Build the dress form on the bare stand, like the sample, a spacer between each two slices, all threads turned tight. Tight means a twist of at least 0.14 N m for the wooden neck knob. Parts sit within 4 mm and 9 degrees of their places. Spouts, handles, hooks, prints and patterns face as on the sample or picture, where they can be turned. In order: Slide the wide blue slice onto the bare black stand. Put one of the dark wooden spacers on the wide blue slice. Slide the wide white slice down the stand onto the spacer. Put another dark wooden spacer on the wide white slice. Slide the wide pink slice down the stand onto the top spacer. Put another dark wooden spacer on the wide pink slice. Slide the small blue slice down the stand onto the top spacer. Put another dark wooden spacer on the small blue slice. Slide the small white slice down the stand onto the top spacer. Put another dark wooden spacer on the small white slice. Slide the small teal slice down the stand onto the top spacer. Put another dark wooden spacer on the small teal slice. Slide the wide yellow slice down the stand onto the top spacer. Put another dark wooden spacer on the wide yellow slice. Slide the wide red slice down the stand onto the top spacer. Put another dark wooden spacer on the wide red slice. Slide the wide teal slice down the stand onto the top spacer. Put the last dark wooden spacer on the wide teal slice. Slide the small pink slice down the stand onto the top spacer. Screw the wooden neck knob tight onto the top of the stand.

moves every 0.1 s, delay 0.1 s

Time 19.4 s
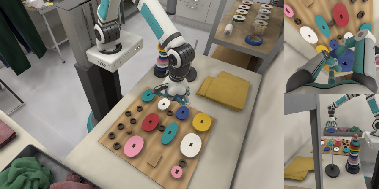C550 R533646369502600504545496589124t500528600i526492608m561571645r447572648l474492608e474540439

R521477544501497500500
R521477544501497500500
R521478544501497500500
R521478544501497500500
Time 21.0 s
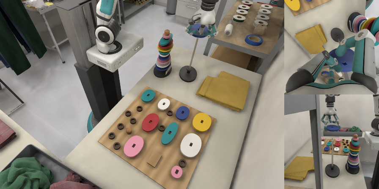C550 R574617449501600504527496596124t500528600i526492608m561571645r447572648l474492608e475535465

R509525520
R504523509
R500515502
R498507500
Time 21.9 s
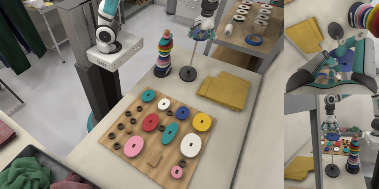C550 R579630459501600505526495596124t500528600i526492608m561571645r447572648l474492608e481537466

hold
hold
hold
R497499499
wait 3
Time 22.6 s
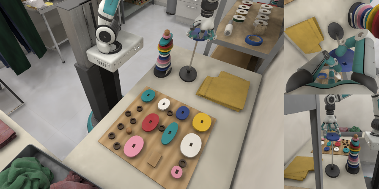C550 R579630459502600505526495596124t500528600i526492608m561571645r447572648l474492608e481537466

R498500499501500500500
R498501499503500499500
R498502500503500499500
R497504500503501499500
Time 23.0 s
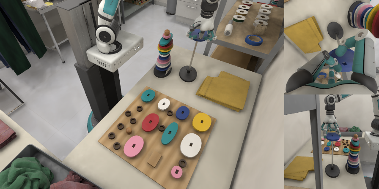C550 R579630459502600507526493596124t500528600i526492608m561571645r447572648l474492608e481537466

R497507500
R498508500
R499508500
R499508500
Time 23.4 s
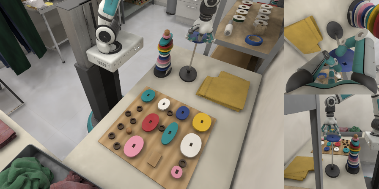C550 R578634459503600509527491596124t500528600i526492608m561571645r447572648l474492608e481537466

R498509500
R498510500
R498516500
R499523499
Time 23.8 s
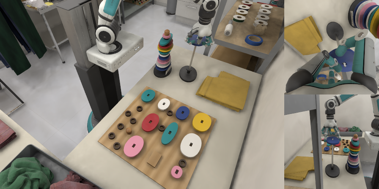C550 R578639459503600509527491596124t500528600i526492608m561571645r447572648l474492608e483537465

R499531499
R498537500
R498539500
R498539500
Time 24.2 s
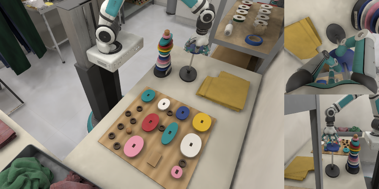C550 R578654459502600509527491596124t500528600i526492608m561571645r447572648l474492608e488540465

R499539499
R499539500
R499539500
R498539500
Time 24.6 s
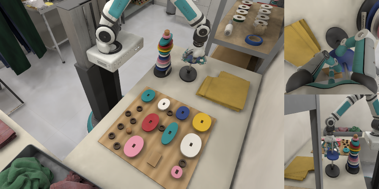C550 R579672459502600509527491596124t500528600i526492608m561571645r447572648l474492608e497545463

R498538500
R499535499
R499528499
R498521500
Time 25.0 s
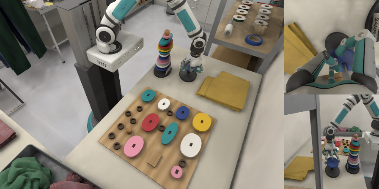C550 R579689459502600509527491596124t500528600i526492608m561571645r447572648l474492608e506552462

R498513500
R499507500
R499502500
R499500500
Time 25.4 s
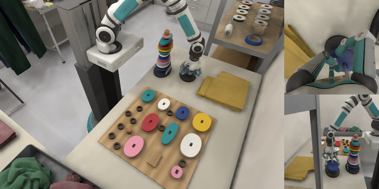C550 R579695459503600509527491596124t500528600i526492608m561571645r447572648l474492608e510555462

hold
hold
Rm504506496r495506496
Rm508512492r492512493
Rm509513491r490514491
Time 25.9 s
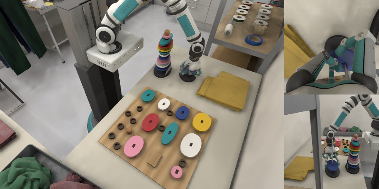C550 R579695459503600509527490596127t500528600i526492608m562573644r446574646l474492608e510555462

Rm508513490r491513491
Rm502509494
Rm497505498r497505495
Rm495502501r498503496
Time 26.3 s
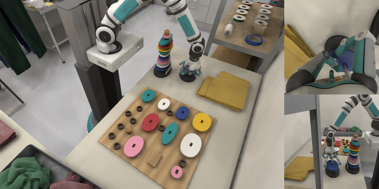C550 R579695459503600509527491596150t500528600i526492608m570587634r436588637l474492608e511555462

hold
Rr500500499
Rm499500500
hold
hold
